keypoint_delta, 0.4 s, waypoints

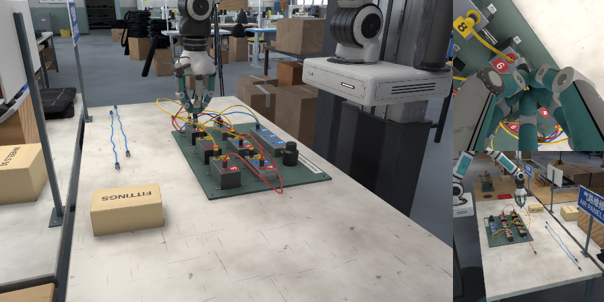R -85 259 920, -4 100 3, -31 -4 95, 6, tips 0 -11 147, 12 -4 147, 7 9 147, -7 9 146, -12 -4 148. Base. Camera 437, 0 39 92, 100 0 0

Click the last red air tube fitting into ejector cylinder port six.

R536565489484495570488485556t500501499i498501500m496497498r505498498l502501499
